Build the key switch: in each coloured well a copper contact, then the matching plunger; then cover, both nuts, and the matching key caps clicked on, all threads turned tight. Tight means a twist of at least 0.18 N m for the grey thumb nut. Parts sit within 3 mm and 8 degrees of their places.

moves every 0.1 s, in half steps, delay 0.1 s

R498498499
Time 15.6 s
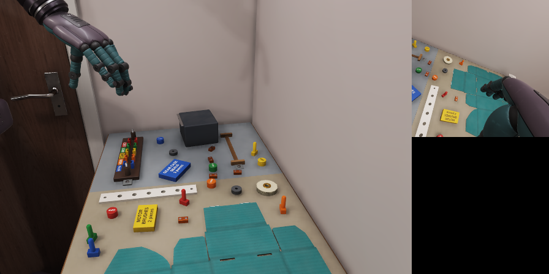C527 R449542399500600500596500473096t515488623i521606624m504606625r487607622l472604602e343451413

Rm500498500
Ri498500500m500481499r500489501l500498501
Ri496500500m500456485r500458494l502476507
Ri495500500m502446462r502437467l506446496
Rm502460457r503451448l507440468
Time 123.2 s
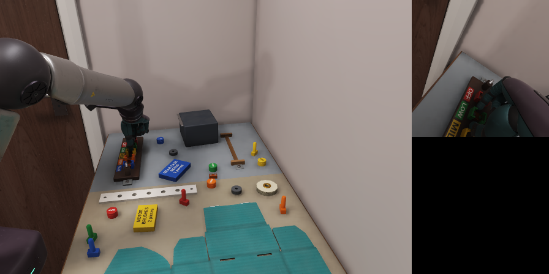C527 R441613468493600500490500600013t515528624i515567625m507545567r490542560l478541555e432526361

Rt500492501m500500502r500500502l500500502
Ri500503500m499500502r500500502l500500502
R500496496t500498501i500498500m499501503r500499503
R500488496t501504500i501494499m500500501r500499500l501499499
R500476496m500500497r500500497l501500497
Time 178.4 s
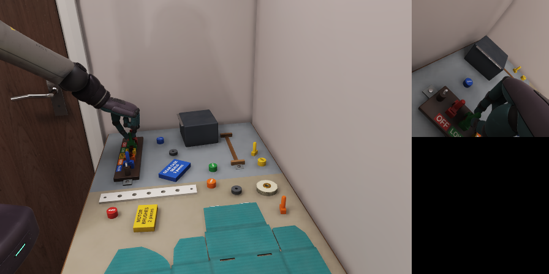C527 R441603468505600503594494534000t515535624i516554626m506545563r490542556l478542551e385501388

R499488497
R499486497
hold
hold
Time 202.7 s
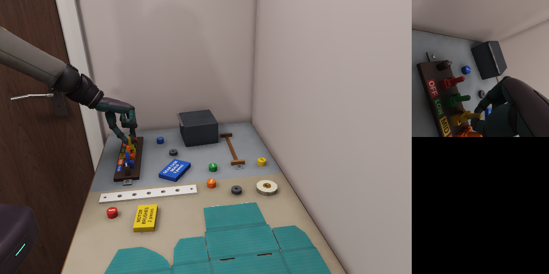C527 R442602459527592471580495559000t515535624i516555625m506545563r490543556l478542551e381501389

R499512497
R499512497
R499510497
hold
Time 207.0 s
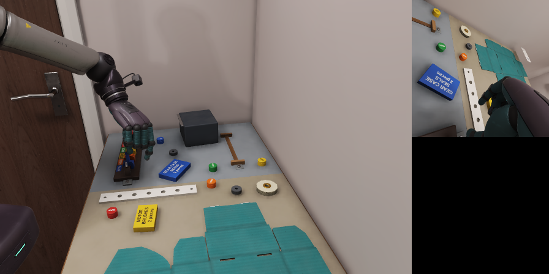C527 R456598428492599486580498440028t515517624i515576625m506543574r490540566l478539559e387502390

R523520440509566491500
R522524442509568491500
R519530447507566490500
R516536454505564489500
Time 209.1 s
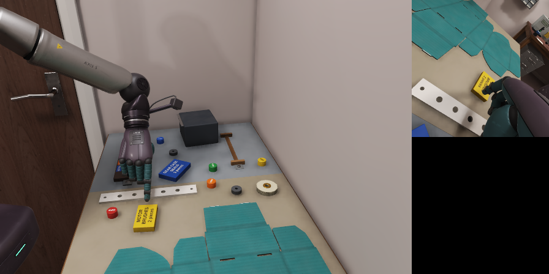C527 R463610412500600500512500401070t515489623i515605624m506543574r490540566l478539559e395509399

hold
Rt500515501i499489501
R496502498t500517499
R496504498t500515497i500488500
R496506498t500510491i500487489
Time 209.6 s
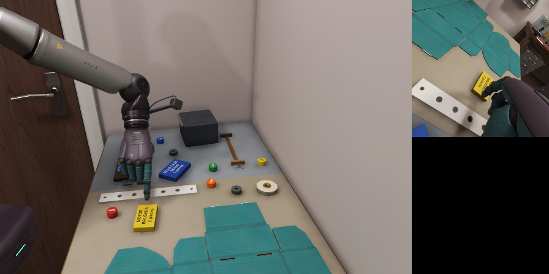C527 R463610412500600500512500401051t515503623i515595625m506543574r490540566l478539559e395509399

R496506498t501511485i501486484
R496506498t501508488i501489485
R498506499t501505492i501497493
R498506499t500500499i500501500
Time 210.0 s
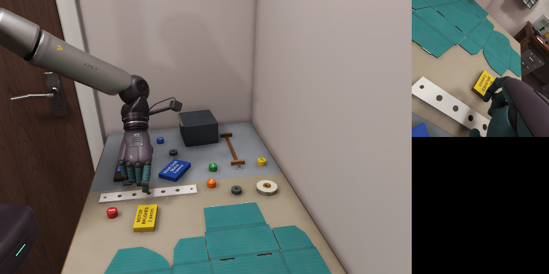C527 R462611412500600500512500401031t516514610i516579610m506543574r490540566l478539559e395509399

R498506499t500503500i500498501m500500499r500500499l501500499
R496506498t499500500i500499499m500500501r500500501l501500500
R496508498t500503500i501497498m500500499r500500499l501500499
R498508499t500504499i501496498m500500497r500500497l500500497
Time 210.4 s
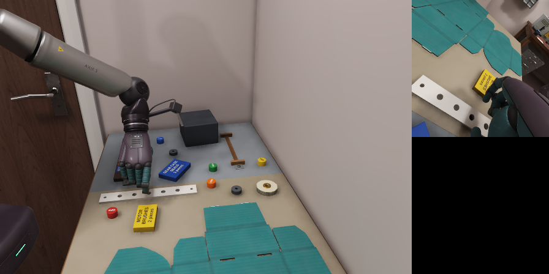C527 R462612412500600500512500401028t516517608i516577608m506543574r490540566l479539559e395510400

R499510497t500500499i500500499m500500501r500500501l500500501
R499510497t500499500i500499500m500500501r500500501l500500501
R499510497t500498499i499502500m500500502r500500502l500500502
R498510499
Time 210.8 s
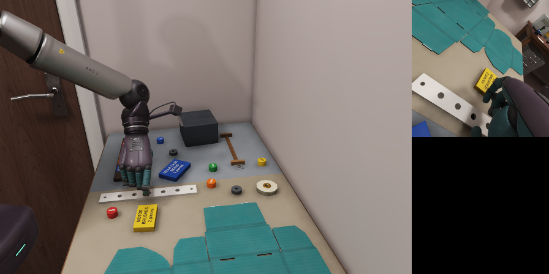C527 R462614412500600500512500401026t516518607i516575607m506543574r490540565l479539559e396511400

R498510499
R498510499
R499510497
R499510497
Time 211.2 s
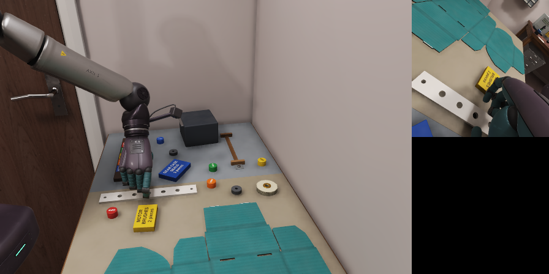C527 R462616412500600500512500401027t516517606i516576607m506543574r490540566l478539559e396511401

R499510497
R498510499
R498510499
R498510499
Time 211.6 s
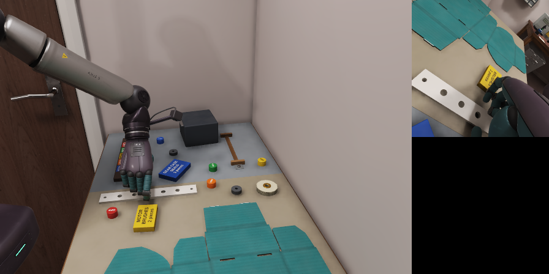C527 R462618412500600500512500401027t516517606i516576607m506543574r490540566l478539559e396512402

R499510497
R499510497
R498512499
R498512499
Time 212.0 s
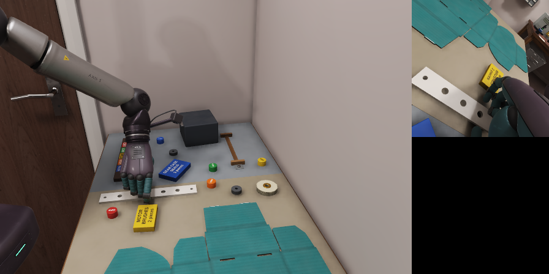C527 R462619412500600500512500401027t516517606i516576607m506543574r490540566l478539559e397513403

hold
R498498499
Ri500500501
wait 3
R499500497
Rt500501500i500498500
Rt501505500i501495500
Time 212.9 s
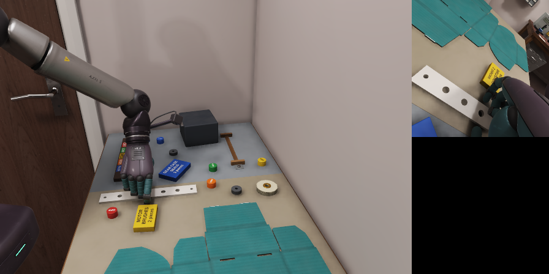C527 R462620412500600500512500401027t516517606i516576608m506543574r490540566l478539559e397513403

hold
Ri501495500
Rt500502500i500495500
Ri500495500
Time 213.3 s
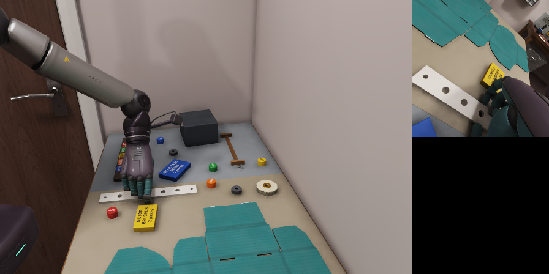C527 R462620412500600500512500401020t517522606i517571607m506543574r490540566l478539559e397513403

Rt499497500i500498500
R498500499t500499499r500500499
Rt500502499i500498499m500500497r500500497l501500497
hold
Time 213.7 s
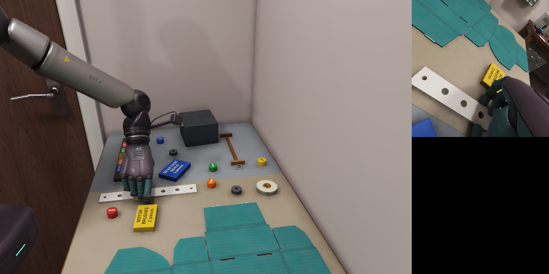C527 R462620412500600500512500401020t516521606i517568607m506543574r490540565l478539559e397513403

Rt500504500i500496499m500500497r500500497
R499502497m500500497r500500497l501500498
Ri501495499m500500497l500500498
Rm500500497r500500497l500500498
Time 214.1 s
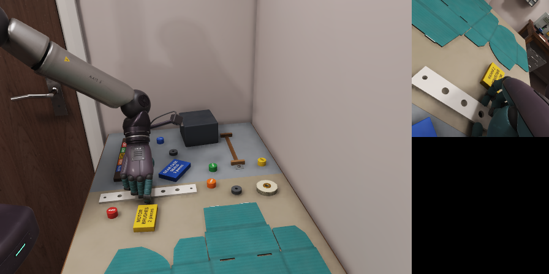C527 R462620412500600500512500401017t517523606i517568607m506543570r490540562l479539556e397513403

R498500499m500500497l500501498
hold
R498502499t500502499m500501498r500501498l500501498
hold
hold
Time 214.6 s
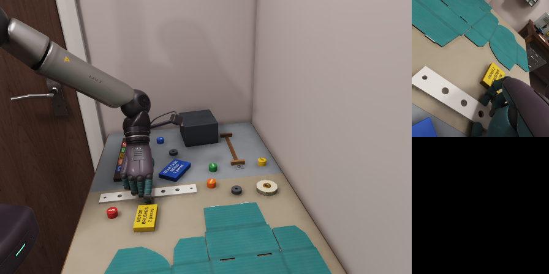C527 R462620412500600500512500401017t517523607i517568608m506544566r490540559l479540553e397513403

Rm500500499r500502499
R499500497
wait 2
R499498497t500503498i501494498
R498492499t500504498i501493498m500500499l500501499
R498486499m500501499r500500499
R498480499i501492497m500501499
R499478497
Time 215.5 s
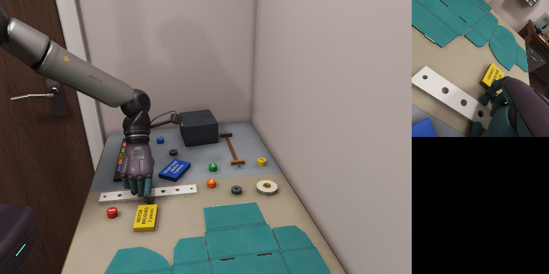C527 R462620412500600500512500401018t517524607i518568608m506544564r490543557l478541552e397513403

R499476497t500505498m500500499
R499474497i501493497r499501499
R498476499
hold
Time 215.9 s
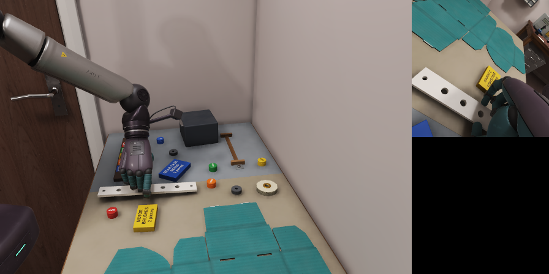C527 R462616412500600500512500401018t517524607i517568608m506545563r490543556l478542551e396511401

R498490499
hold
hold
hold
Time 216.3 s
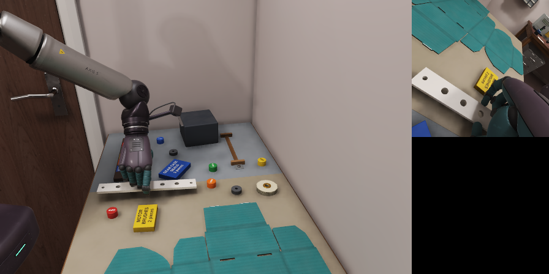C527 R462614412500600500512500401018t517524607i517568608m506545563r489543556l478542551e396511400

hold
R508496502500492500500
R515494505501484498500
R527490509501474498500
R536488513500468500500
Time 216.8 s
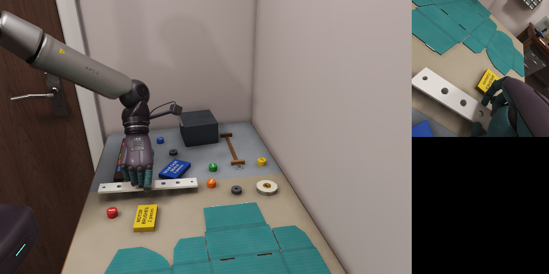C527 R463614412500600500514500401018t517524607i517568608m506545563r489543556l478542551e396511400

R545486517500462500500
R553484523500458500500
R560484527501454498500
R569482531501450498500
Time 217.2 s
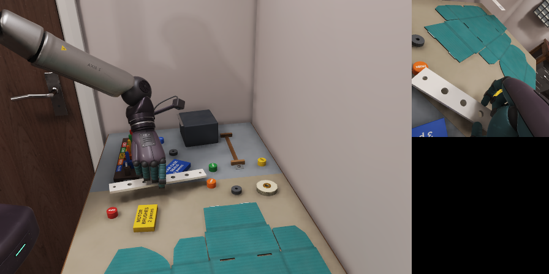C527 R470612415500600500535500406018t517524607i517568608m506545563r489543556l478542551e397510400

R576484537501446498500
R580484541500444500500
R585486545500444500500
R587486549501442498500
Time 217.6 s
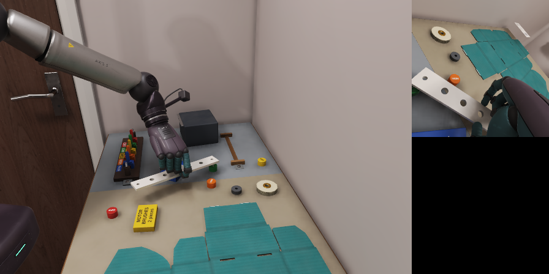C527 R482609421500600500561500420018t517524607i517568608m506545563r489543556l478542551e400511399

R587490553501442498500
R587490558501440498500
R583494562501442498500
R580496565501442498500t499505497
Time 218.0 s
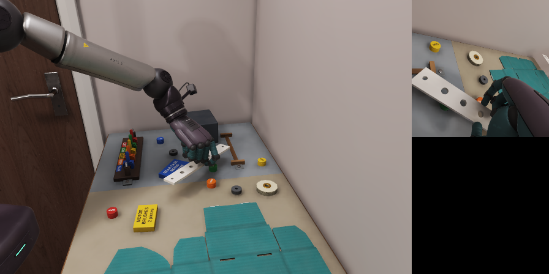C527 R497608430500600500583500444018t517524607i517568608m506545563r489543556l478542551e407514399

R573498569501444498500
R568502571503446499500
R559504571503448499500
R550506571503452499500
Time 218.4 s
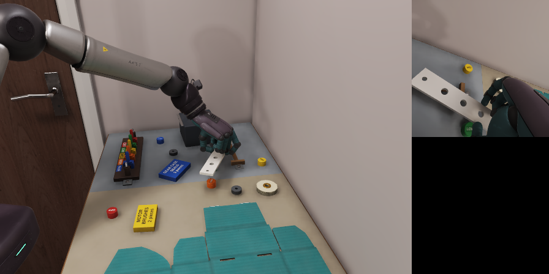C527 R509608441500600499596500473018t517524607i517568608m506545563r489543556l478542551e416518399

R539506570501456498500
R531508568501460498500
R523508567503466499500
R514510562502472501500
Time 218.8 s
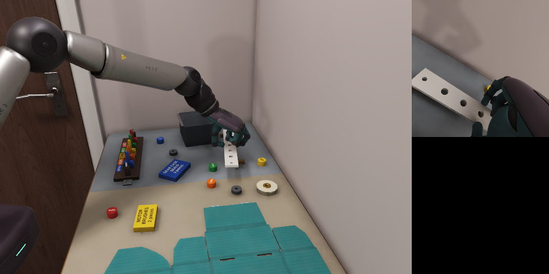C527 R517609453500600500600500499018t517524607i517568608m506545563r489543556l478542551e425524399

R508508557502480501500
R502508550
R498506541
R496506531
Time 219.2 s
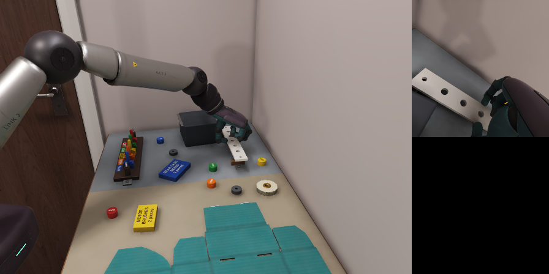C527 R519611463499600500599501512018t517524607i517568608m506545563r489543556l478542551e429530401

R497502521501500498500
hold
hold
hold
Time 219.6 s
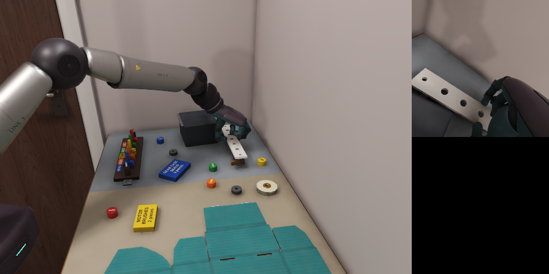C527 R519612468500600500599500513018t517524607i517568608m506545563r489543556l478542551e430533403

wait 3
R496496498
hold
hold
R496500498
R496504498
R496508498
R497512501
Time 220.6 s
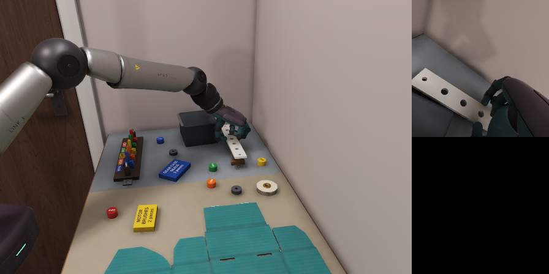C527 R519612468500600500599500513018t517524607i517568608m506545563r489543556l478542551e430533403

R497512501
R497512501
R496510498
R496510498
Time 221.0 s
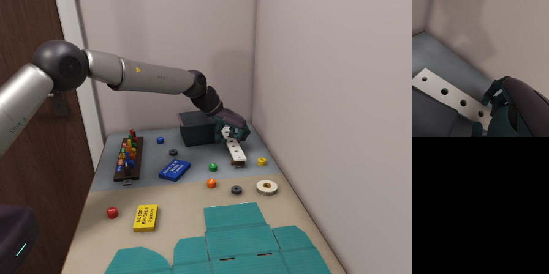C527 R519614468500600500599500513018t517524607i517568608m506545563r489543556l478542551e430534404

R496508498
R498508499
R498506499
R498506499
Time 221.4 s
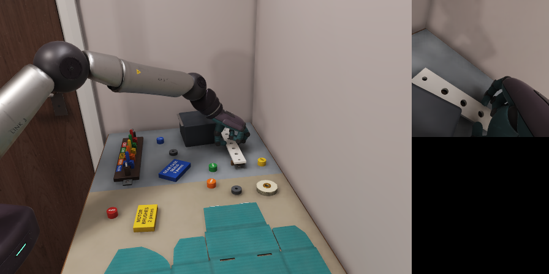C527 R519616468500600500599500513018t517524607i517568608m506545563r489543556l478542551e430535404

hold
hold
R496498498
hold
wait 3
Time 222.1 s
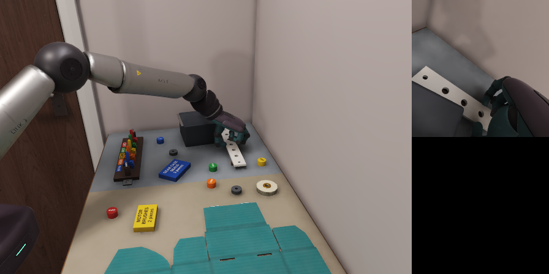C527 R519617468500600500599500513018t517524607i517568608m506545563r489543556l478542551e430535404

hold
R499498497t499503499i501495499
Rt500501500i500499500
Rt500498500i500502500
Rt500496500i500504500
Rt499493500i499507499m500500501r500499501l500500501
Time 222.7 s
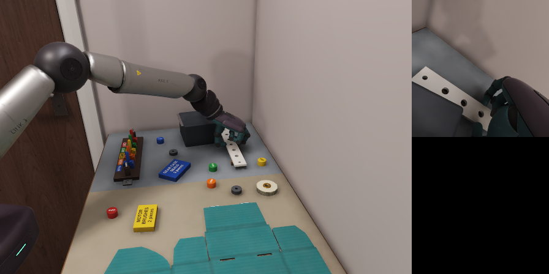C527 R519617468500600500599500513020t517523607i517570608m506545563r489543556l478542551e430535404

Rt499493500i499508499m500499505r500498504l501498503
Rt500496500i499505500m500499506r500499503l500499503
Rt500499500m500500506r500499506l501498505
Rm500500506l500500503
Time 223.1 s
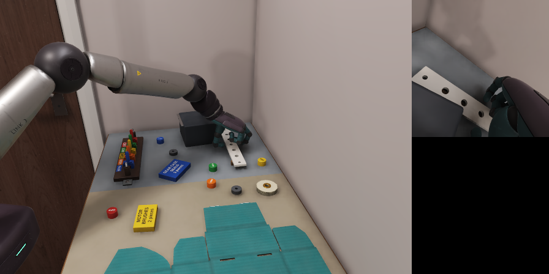C527 R519617468500600500599500513030t516516607i516578608m506544568r490542559l478540554e430535404

Rm500499505r500500504l500500503
R498494499r500500502l501500502
R498486499m500500502r500500502l501500502
R496476498
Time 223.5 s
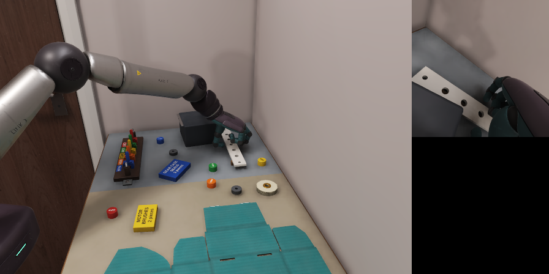C527 R519617468500600500599500513029t516516607i516578608m506543573r490541564l478540558e430535404

R496468498r500499501l500500501
R496466498
R498464499r500499501
R499464497
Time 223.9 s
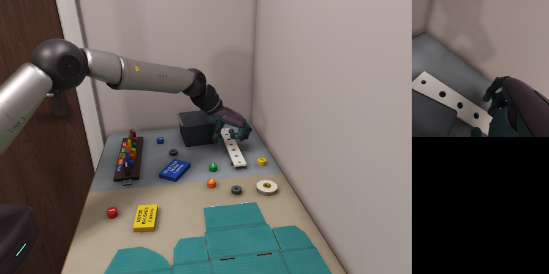C527 R519612468500600500599500513030t516516607i516578608m506544574r490540566l478540559e429534404

R499464497
R497466496
hold
R498486499l501499500
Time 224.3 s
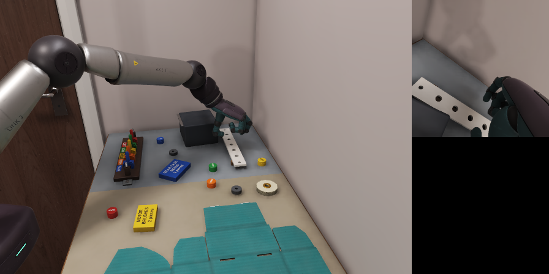C527 R519607468500600500599500513030t516516607i516578608m506544574r490540566l478540559e429532402

R498494499
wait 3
Rt501498505i499504507
Rt502490513i498514515
Rt499480516i499522515
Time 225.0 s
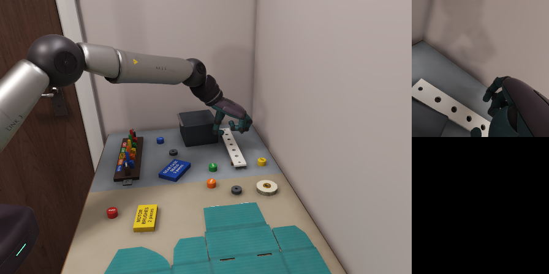C527 R519606468500600500599500513030t516516607i516578608m506544574r490540566l479539559e429531402

Rt499477510i501521507
Rt500483503i501511501
Rt500492500i501504499
Rt499497499
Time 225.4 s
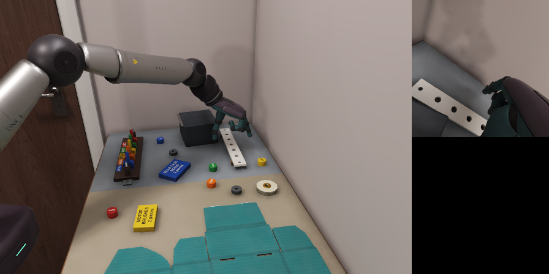C527 R519606468500600500599500513065t516493624i515604624m506544574r490540566l479539559e429531402

hold
hold
hold
hold
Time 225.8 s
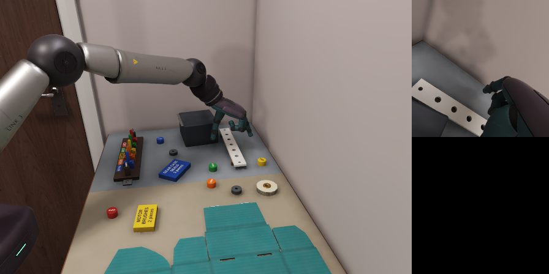C527 R519606468500600500599500513072t515488623i515606624m506544574r490540566l479539559e429531402

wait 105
R496498498500498500500t500518502i500483502
R496498498500496500500
Rt500515501i500486501
Rt500511500i500489500
Rt500512500i500489500
